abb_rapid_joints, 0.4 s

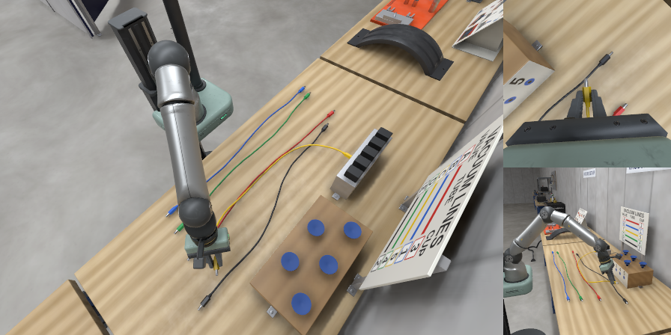R joints 21 39 -15 85 11 36 0, 607 -355 88, 29 -23 -93, -62 -78 0, 16. Torso joints 482. Base. Camera 793 -344 822, -37 34 -86, 74 67 -6
MoveAbsJ [21.4,38.7,-14.7,84.8,10.8,36.1,-0.2], vmax, fine, tool0;
g_MoveTo 15.5;
Set_torso [481.8];
Set_base [0.0,0.0,0.0];

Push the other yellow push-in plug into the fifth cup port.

MoveAbsJ [25.6,37.5,-5.0,86.1,11.0,35.0,-16.4], vmax, fine, tool0;
g_MoveTo 0.0;
